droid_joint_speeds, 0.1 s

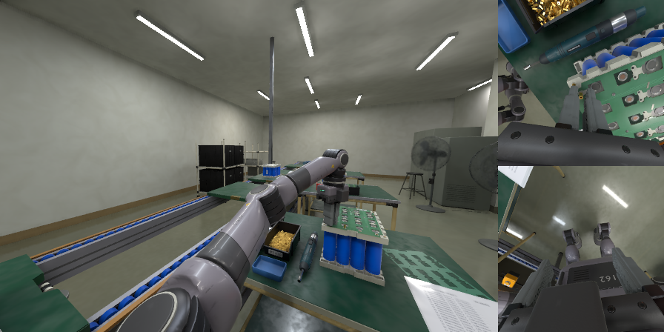R joints 159 -10 -126 53 -12 106 -130, 340 20 359, 0 0 -100, 0 -100 0, 94. L joints 108 49 -84 43 -97 113 91, 508 518 165, -1 1 -100, 99 14 -1, 12. Torso joints 239. Camera 86 88 407, 30 95 -11, 95 -30 0

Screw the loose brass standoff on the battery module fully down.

[0.00, 0.00, 0.00, 0.00, 0.00, 0.00, 0.00, 0.00, -0.03, -0.01, 0.07, -0.05, -0.04, 0.03, 1.98, 0.87, 0.000]
